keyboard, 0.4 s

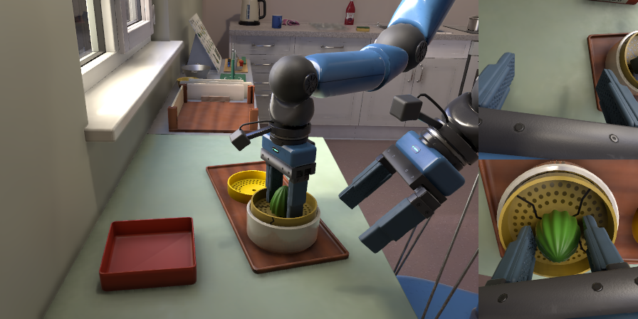R 88 373 647, 0 100 0, -48 0 88, 55. L 167 289 469, -67 75 -1, -2 0 100, 94. Camera 1150, 1 41 91, 100 -2 0

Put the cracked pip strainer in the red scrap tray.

R> a1 s1 e17
